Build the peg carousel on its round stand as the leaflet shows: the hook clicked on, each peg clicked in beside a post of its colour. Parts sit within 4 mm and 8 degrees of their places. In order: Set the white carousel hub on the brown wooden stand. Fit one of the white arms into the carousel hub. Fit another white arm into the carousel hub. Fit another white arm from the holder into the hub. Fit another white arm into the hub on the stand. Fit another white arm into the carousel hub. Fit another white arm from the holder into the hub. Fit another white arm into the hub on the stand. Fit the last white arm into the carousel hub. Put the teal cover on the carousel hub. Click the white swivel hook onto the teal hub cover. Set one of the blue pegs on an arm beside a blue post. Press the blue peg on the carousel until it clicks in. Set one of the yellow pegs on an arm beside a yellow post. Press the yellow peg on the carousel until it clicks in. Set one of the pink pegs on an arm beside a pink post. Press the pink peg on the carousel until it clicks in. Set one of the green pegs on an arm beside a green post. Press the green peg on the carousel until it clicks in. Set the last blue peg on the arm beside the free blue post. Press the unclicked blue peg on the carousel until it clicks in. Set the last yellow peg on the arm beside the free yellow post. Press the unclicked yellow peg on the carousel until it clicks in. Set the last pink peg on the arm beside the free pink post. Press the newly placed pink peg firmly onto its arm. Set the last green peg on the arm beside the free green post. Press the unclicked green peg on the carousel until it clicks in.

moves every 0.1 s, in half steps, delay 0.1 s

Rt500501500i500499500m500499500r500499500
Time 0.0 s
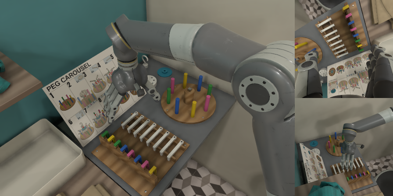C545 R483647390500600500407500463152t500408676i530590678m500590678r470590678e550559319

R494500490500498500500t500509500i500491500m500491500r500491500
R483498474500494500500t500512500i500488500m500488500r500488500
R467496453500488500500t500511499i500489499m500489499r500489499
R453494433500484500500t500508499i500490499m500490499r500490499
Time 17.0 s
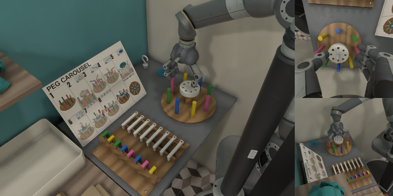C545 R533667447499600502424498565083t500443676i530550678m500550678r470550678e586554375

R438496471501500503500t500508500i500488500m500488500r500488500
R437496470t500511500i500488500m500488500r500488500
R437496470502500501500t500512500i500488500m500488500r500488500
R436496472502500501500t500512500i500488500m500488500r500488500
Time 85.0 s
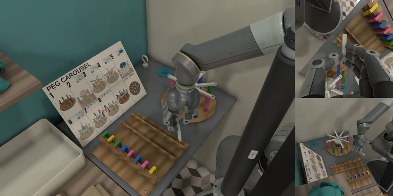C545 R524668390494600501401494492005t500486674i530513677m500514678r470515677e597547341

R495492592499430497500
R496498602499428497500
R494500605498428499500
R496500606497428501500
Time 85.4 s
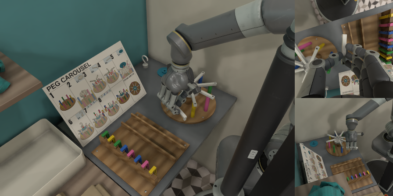C545 R523665410497600497419496442005t500486674i530513677m500514678r470515677e589548353

R494500605497428501500
R494500605497428501500
R493502603496428502500
R495512592497430505500
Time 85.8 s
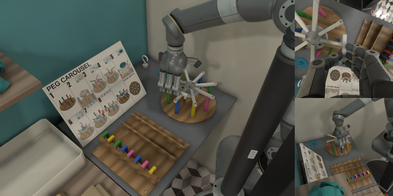C545 R522665433500600492461493408005t500486674i530513677m500514678r470515677e581554371

R498524575497436505500
R498532543498456503500
R499536513501480503500t500528485m500481491
R501522498502494501500
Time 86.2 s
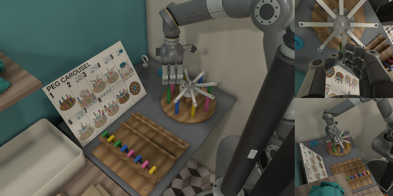C545 R521669449501599489505489401005t500486674i530513677m500514678r470515677e577561386

hold
hold
hold
hold
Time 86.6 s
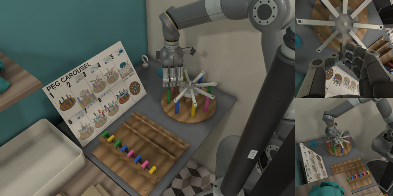C545 R521672449501599489508489401005t500486674i530513677m500514678r470515677e577561387

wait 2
R500502500498500499500
R499506502495502497500
R499510502494502499500
R499512502496502500500
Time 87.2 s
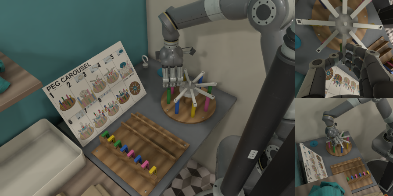C545 R521672449502599488507488401005t500486674i530513677m500514678r470515678e576562388

R502514501t500527486i500485494m500480491r500482492
R503516499
R502498501500500500500
hold
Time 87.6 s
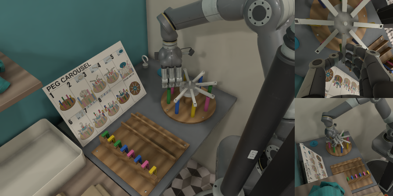C545 R521674449503599486507486401005t500485674i530513676m500514678r470515678e575563390

hold
hold
hold
R502502501499500502500
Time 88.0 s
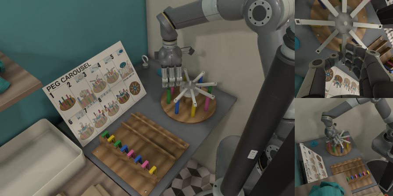C545 R521673449504599486507486401005t500486674i530513677m500514678r470515678e575563389

R503502499
R503502499499500502500
R503500499
hold
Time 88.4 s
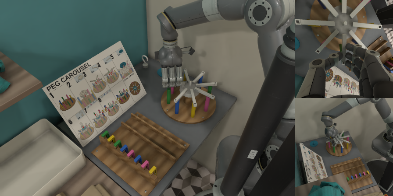C545 R521673449503599486507486401005t500486674i530513677m500514678r470515678e575563389

hold
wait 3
R500502500498500499500
R499502502495500497500
R499504502493500496500
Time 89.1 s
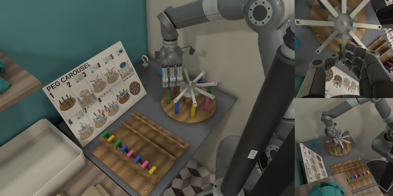C545 R521673449504599485507485401005t500486674i530513677m500514678r470515678e575563390

R501504503492500493500i500486495m500479490r500481491
R500504500494500494500
R500506500496500495500
R500506500
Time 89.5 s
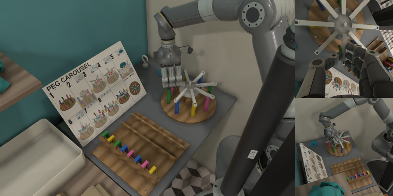C545 R521674450508598480506480402005t500485674i530513678m500514678r470514677e573566393

R500510500
R500512500
R500510500
R500510500
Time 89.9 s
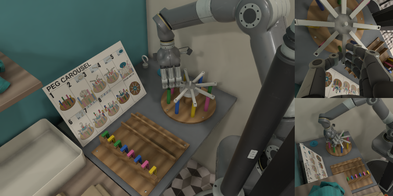C545 R521676450509597480506479402005t500485674i530513678m500514678r470514677e572568394

R500510500
R500510500
R500512500
R500510500
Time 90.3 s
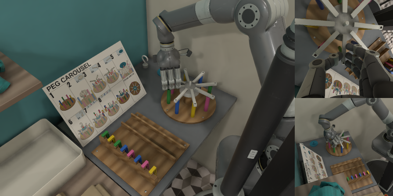C545 R521678450509597479506479402005t500485674i530513678m500514678r470514677e572568395

hold
R500500500
hold
hold
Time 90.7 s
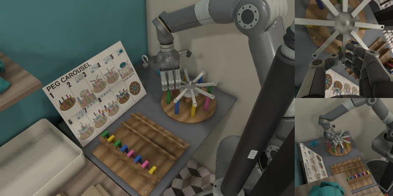C545 R521678450510597480506479402005t500485674i530513678m500514678r470514677e571568395

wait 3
R503500499t500519492i500489496m500485493r500488495
Rt500506498i500497499m500495498r500496499
R500500500t500499500i500501500m500501500r500501500
R500498500t500498500i500502500m500502500r500502500
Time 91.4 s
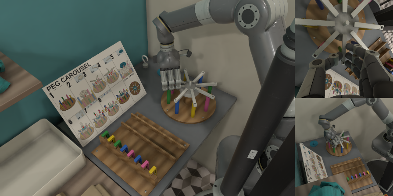C545 R521678450510597480506479402006t500485675i530513678m500514678r470515678e572568395

R500482500t500497500i500503500m500503500r500503500
R500466500i500503500
R500458500i500503500m500503500
R501464498t500498500i500503500
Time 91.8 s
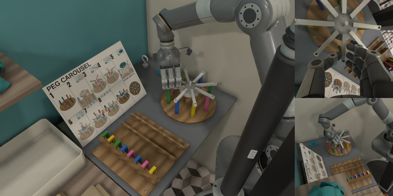C545 R521674450509597480506479402012t500482675i530516678m500517679r470518678e572567394

R500480500t500498500r500501500
hold
Rt500498500
hold
